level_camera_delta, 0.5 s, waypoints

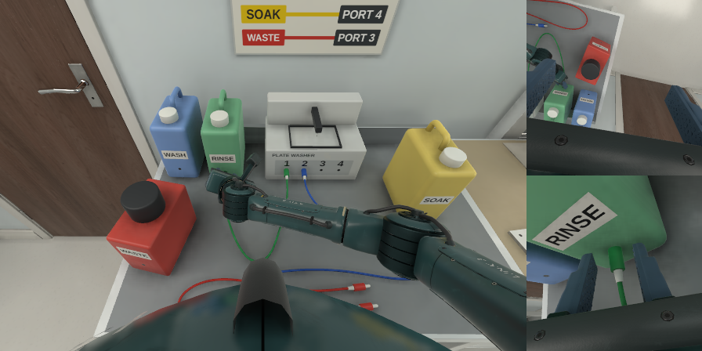R -102 520 469, -26 51 82, 89 46 -1, 37. L -286 -37 98, 0 100 0, -100 0 0, 110. Base. Head 0 48. Camera 579, 0 74 67, 100 0 0

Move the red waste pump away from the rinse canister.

R500444439505480483563 L500500500 B500500500
